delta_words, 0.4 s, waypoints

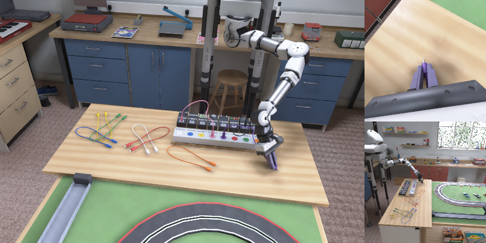R 418 875 902, 33 87 -37, -75 0 -67, 11. Base. Camera 890, 1 58 81, 100 -2 0

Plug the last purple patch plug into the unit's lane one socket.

R left 62 up 111 away 9 tipaway 9 cw 24 tipleft 4 close 11 B500500500
